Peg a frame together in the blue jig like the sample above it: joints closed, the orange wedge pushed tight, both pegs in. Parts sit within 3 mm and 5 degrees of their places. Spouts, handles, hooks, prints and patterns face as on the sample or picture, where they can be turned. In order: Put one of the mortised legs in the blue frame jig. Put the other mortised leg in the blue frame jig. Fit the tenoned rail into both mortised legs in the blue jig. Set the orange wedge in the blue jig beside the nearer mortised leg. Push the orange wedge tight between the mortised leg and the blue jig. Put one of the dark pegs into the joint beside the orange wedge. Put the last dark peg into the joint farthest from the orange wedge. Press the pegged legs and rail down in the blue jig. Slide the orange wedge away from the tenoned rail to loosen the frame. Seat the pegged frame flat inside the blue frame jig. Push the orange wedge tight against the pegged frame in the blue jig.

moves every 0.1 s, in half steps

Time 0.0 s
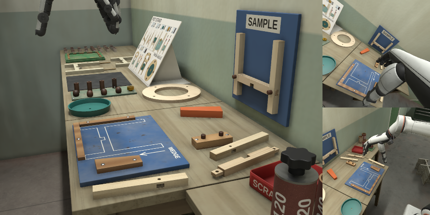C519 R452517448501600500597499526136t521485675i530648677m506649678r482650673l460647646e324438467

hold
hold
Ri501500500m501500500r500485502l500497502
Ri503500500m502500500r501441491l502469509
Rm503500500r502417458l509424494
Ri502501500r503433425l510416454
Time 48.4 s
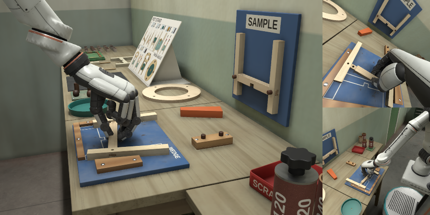C519 R472584447501600500599499511005t522547676i533573677m508574677r486561580l469560572e404443379

R508502510502484500500t502528490i497486494m500487493
R508502512502486500500
R508502514500488500500
R506502513500490500500
R502502511500494500500
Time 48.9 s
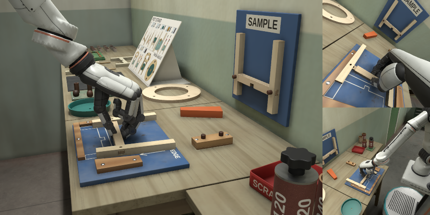C519 R473584450500600500598500521005t522547676i533573677m510574677r486561580l469560572e405443379

R501502508
R499502506
hold
hold
hold
R496502509
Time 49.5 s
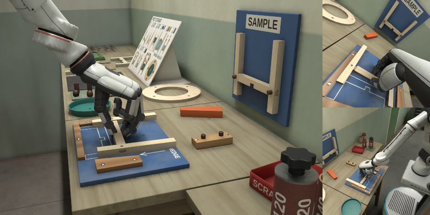C519 R473584451500600500598500522005t522547676i533573677m510574677r486561580l469560572e406444379

R495502517
R492502521
R492502521
R493502517502498500500
Rt509528490
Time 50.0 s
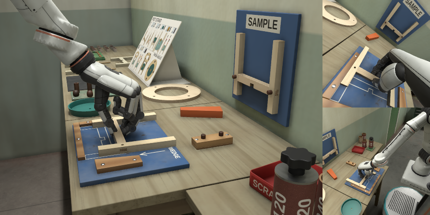C519 R473584454500600500598500522004t515548675i533573677m510574677r486561580l469560572e406444381

hold
Rt512528491
hold
R493502515t509529489i497487494m498487493
R490502519
hold
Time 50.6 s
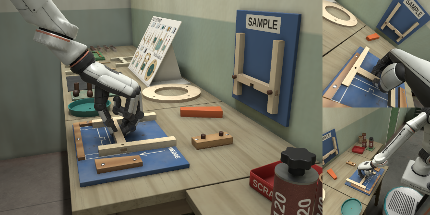C519 R472584455500600500598500522004t513548675i532573677m510574677r486561580l469560572e406445382

hold
hold
R489500502t506515496i499493497m499493496
R485500493500496500500t501500500i500499500m500499500
R476500487500494500500t500499500i499500500m500501500
R470500484500494502500t499499500i499501500m500501500
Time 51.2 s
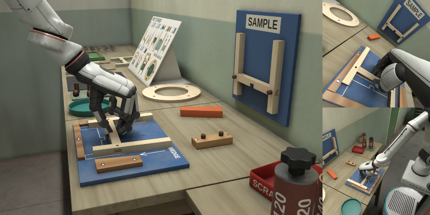C519 R469584454501600500597499525008t513546675i532575678m510576677r486561580l469560572e404444380

R469500482500494502500t500499499i500502499m500502499
R471498482500494500500t500498500m500503500
R473498483500494500500t503491501i500512500m500513501r500497504l501498504
R474498485t507486502i501518501m500516501r500498504l500498504
R480498488500498502500t508489501i501516500m499512500r500497509l501497508
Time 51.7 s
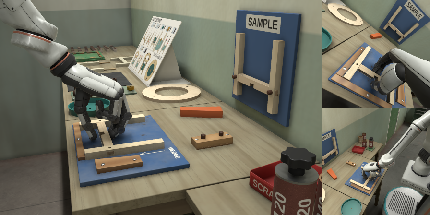C519 R462584450501600500596499529029t516537676i532587678m510588678r486559583l469558575e401442375

R485498493t505498500i501508500m499506500r500499506l500499505
Rt502503500i501501500l500500504
R497500495t500505500r500500503l501500502
Rr500500503l501500502
Rm500499500r500500503l501500502
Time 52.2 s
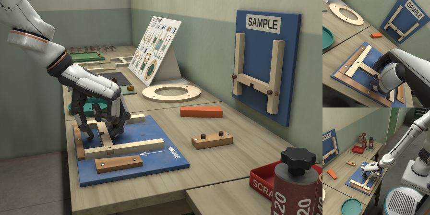C519 R460584449500600500596500529036t521538676i534595678m509595678r486558591l470556582e400441374

Rr500500503l500500502
Rr500499502
Rm500498500l500499501
Ri499498501l501499501
hold
Rm500498499
Ri499498499
Rt500499501i500500499m500500499
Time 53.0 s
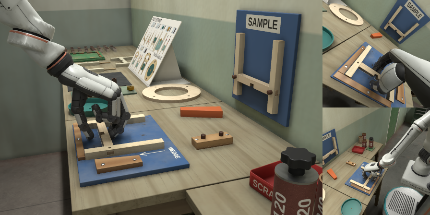C519 R460584449500600500596500529035t521538676i533594679m509595678r486557594l470555585e400441374

R502486498t500493500i500506499m500507499
R506466499t500488500i500514499m500514499
R511440504t500484500i500518500m500518500
R517424509500498500500t500484500i500517500m500516500
R542436526500492500500i500509500
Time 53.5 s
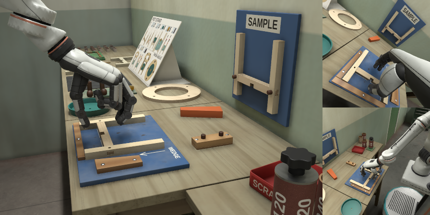C519 R462575450500600500596500530067t521523677i533611678m509612677r486557594l470555585e397439367

R571466546498488500500m500504501
R593490560498486500500
R600496565500484500500
R597496561502480500500
R591496556502474498500
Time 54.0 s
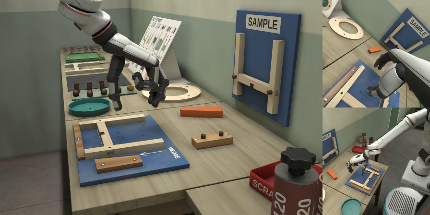C519 R483569464499600499591502542081t521515676i533617678m509618678r486557594l470555585e409444379

R579496547505472497500
R566496541505474497500
R555496533502474498500
R549496529502474498500
R544496526505474497500
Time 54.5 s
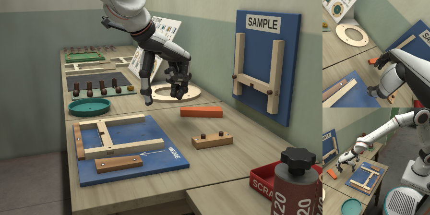C519 R503568477499600498576502565081t521515676i533617678m509618678r486557594l470555585e421451386

R540498524502474498500
R541500522502472498500
R540500524502470500500
R542498526502466500500
R545498531504462501500
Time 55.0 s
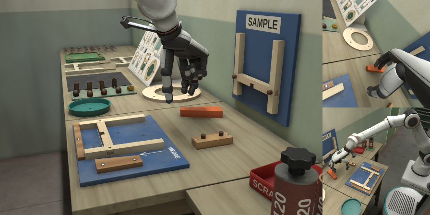C519 R514568484500600498554501584081t521515676i533617678m509618678r486557594l470555585e432459391

R548498529504460501500
R548498529502460500500
R548498529502460500500
R546502529504462501500
R540510524504468501500
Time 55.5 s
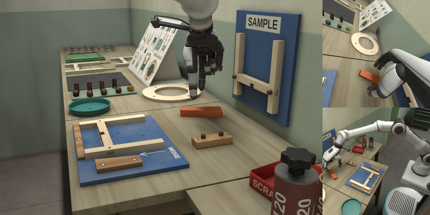C519 R528568492500600499519501598081t521515676i533617678m509618678r486557594l470555585e447478397

R531518520502472500500
R525524517502476500500
R517534507502486500500
R506544499
R498530498
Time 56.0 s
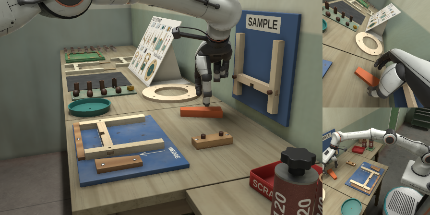C519 R534575496500600500502500600081t521515676i533617678m509618678r486557594l470555585e456497401

hold
hold
R498498498500500500500
hold
hold
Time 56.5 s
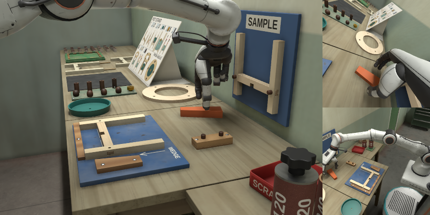C519 R534578496500600500502500600081t521515676i533617678m509618678r486557594l470555585e456498402

R498496498
hold
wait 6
R496496497
hold
hold
